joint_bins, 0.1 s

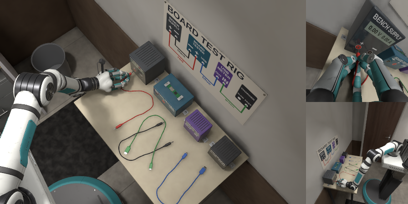R joints -51 86 73 67 -57 87, 629 390 36, 92 -9 -39, -22 -93 -28, 9, tips 0 -13 148, 15 -4 147, 9 11 148, -6 9 147, -12 -3 148. Torso joints 842. Base. Camera 385 -274 1369, 20 33 -92, 85 -53 -1

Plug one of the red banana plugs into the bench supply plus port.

128 128 128 128 128 128 0 128 128 128 128 128 128 128 128 128 128 128 128 128 128 128 128 128 128 128
